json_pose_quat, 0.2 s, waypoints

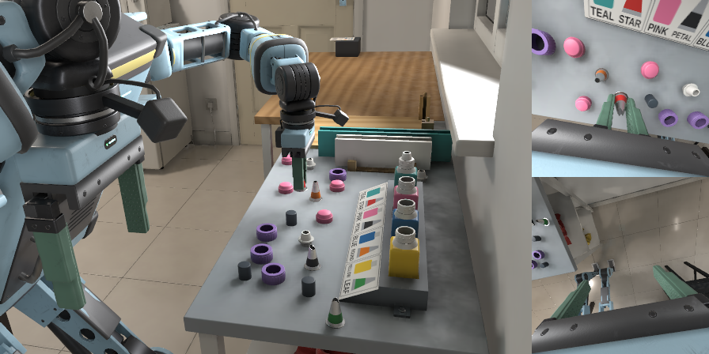R 340 -314 271, 0 0 -100, 0 -100 0, 110. L 404 305 63, 0 -1 -100, -2 -100 1, 20. Base. Camera 581 -666 515, -23 88 -41, 97 23 -5
{"right": {"position": [0.340, -0.314, 0.271], "rotation": [0.000, -1.000, 0.001, -0.001], "gripper": 0.110}, "left": {"position": [0.404, 0.305, 0.063], "rotation": [0.005, 1.000, -0.010, 0.002], "gripper": 0.020}, "base": [0.000, 0.000, 0.000]}

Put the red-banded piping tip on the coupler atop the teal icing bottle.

{"right": {"rotation": [0.000, -1.000, 0.001, 0.000]}, "left": {"position": [0.448, 0.311, 0.089], "rotation": [0.005, 1.000, -0.011, 0.001], "gripper": 0.013}}
